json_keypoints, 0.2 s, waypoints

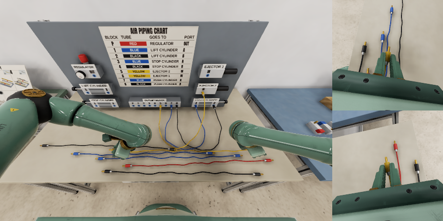R 363 -410 891, 7 -66 -75, -100 -8 -2, 12. L 359 235 883, 6 67 -74, 100 -8 1, 12. Base. Head 0 47. Camera 141 0 1384, 68 0 -73, 0 -100 0
{"right": {"points": [354.9, -330.4, 980.7, 379.2, -408.3, 891.2, 347.2, -411.0, 890.7]}, "left": {"points": [351.5, 155.1, 971.5, 375.0, 234.0, 882.8, 343.0, 236.6, 882.4]}, "base": [0.0, 0.0, 0.000], "head": [0.001, 0.822]}

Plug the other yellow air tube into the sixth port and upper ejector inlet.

{"right": {"points": [353.3, -286.7, 1086.9, 402.8, -351.1, 998.0, 385.2, -361.2, 997.8]}, "left": {"points": [362.8, 85.1, 1040.3, 411.5, 150.8, 951.8, 394.2, 160.6, 951.9]}, "base": [0.2, 0.1, 0.000]}
